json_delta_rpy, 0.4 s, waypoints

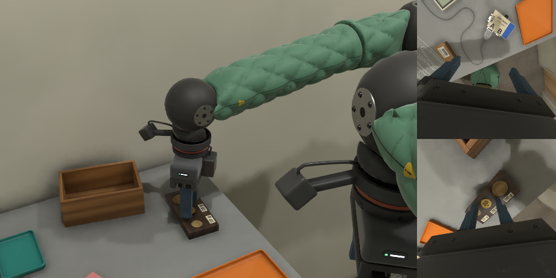R 964 -197 37, 3 0 -100, 0 -100 0, 40. L 708 142 235, 0 0 -100, 0 -100 0, 110. Camera 803 497 619, 15 -84 -53, -98 -18 1

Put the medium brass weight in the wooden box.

{"right": {"position": {"x": -0.5, "y": -0.2, "z": -11.2}, "rotation": {"roll": 0.0, "pitch": -0.1, "yaw": 0.0}}, "left": {"position": {"x": -0.9, "y": -0.2, "z": 0.6}, "rotation": {"roll": 0.0, "pitch": -0.1, "yaw": 0.0}}}
